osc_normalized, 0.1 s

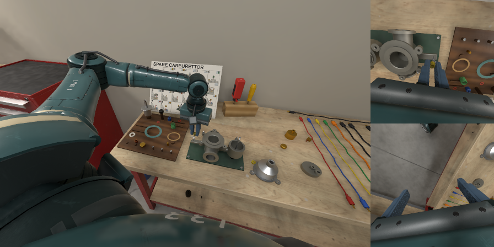R 362 -318 1101, -1 0 -100, 50 87 0, 110. L 440 268 926, 1 -1 -100, -25 97 -1, 12. Base. Head 38 42. Camera 96 52 1333, 59 46 -66, 61 -79 0

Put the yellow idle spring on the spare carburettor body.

[0.000, 0.000, 0.000, 0.000, 0.000, 0.000, -1.00, 0.001, 0.008, -0.022, 0.001, 0.010, 0.000, 0.84, 0.000, 0.000, 0.000, 0.000, 0.000]
